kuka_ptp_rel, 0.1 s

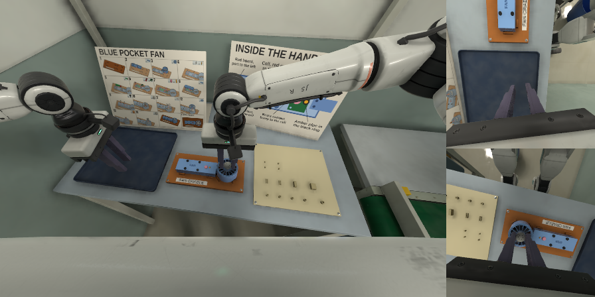R joints 99 15 -106 106 -85 75 92, 377 -14 69, 0 0 -100, 5 100 0, 26. L joints 104 71 -113 119 90 -80 -41, 382 325 69, 0 0 -100, -100 -3 0, 29. Torso joints 343. Base. Head 0 55. Camera 142 0 495, 57 0 -82, 0 -100 0

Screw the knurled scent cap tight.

R: PTP_REL {A1 0.15, A2 -0.05, A3 -0.12, A4 -0.05, A5 0.17, A6 -0.13, A7 8.16}
R: GRIP(19.7)
